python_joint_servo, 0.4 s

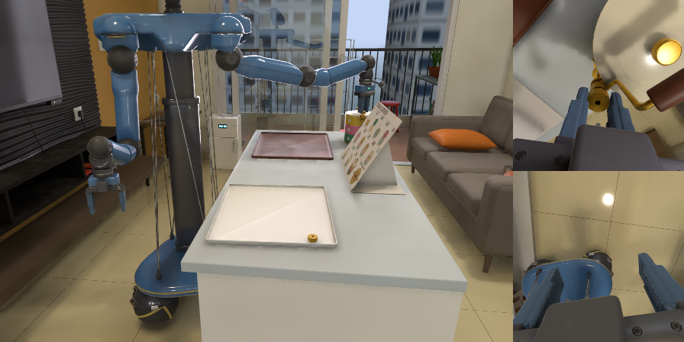R joints 9 4 111 0 -112 -9, 452 -272 787, 5 0 -100, 0 -100 0, 94. L joints 96 70 36 0 -106 106, 5 879 1007, 0 0 -100, -38 92 0, 26. Torso joints 607. Base. Camera 1753 32 1361, -93 16 -34, 18 98 -1
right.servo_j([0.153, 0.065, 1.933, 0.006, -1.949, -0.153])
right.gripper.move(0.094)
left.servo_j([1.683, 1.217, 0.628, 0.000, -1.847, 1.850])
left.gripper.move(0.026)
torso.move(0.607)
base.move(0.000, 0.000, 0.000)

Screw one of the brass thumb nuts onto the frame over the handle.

left.servo_j([1.685, 1.215, 0.629, 0.007, -1.844, 1.001])
left.gripper.move(0.000)
